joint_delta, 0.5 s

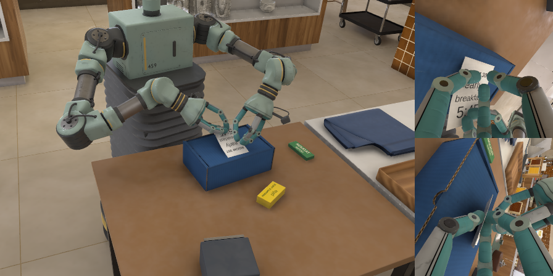R joints 62 35 -63 129 61 -72 93, 508 13 131, 56 67 -48, 68 -5 73, 0, tips 0 -7 147, 6 4 146, -6 6 146. L joints 75 25 -56 85 -122 98 -7, 588 27 132, 12 -59 -80, 83 -38 41, 11, tips 0 14 146, 12 -7 147, -12 -7 146. Torso joints 263. Base. Camera 1369 -632 815, -69 47 -56, 54 84 4

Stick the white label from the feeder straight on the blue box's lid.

R504501497494519500506500t500508496i490493494m508492495 L473477490511478469531501t500500500i500500500m500500500 B500500500
